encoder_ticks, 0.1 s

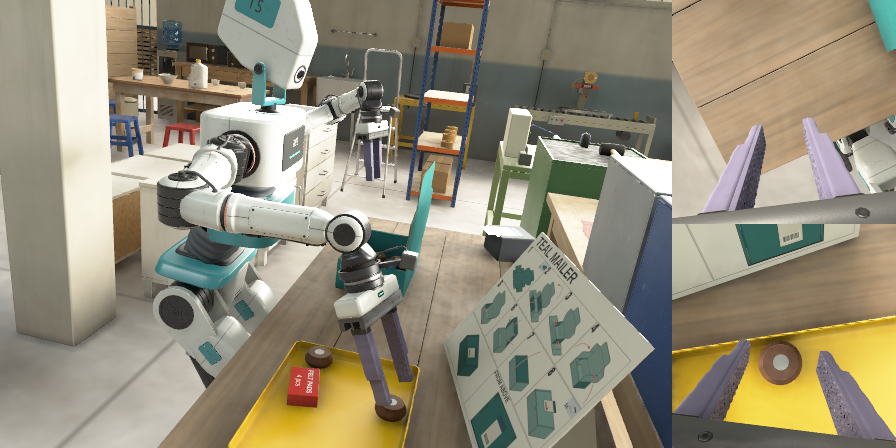R joints 80 84 -79 81 -99 67 -162, 502 -629 62, 40 -16 -90, -35 -94 0, 69. L joints 114 76 -83 131 -71 101 -142, 332 289 182, 16 -6 -99, -35 -94 0, 40. Torso joints 251. Base. Camera 512 -1401 579, -16 94 -32, 98 20 9
2955,3008,1154,2965,918,2806,209,69,3348,2918,1100,3543,1241,3193,427,40,251,0,0,2048

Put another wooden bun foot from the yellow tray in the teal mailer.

2930,3007,1143,2963,920,2768,214,66,3348,2918,1099,3543,1241,3193,427,40,251,0,0,2048
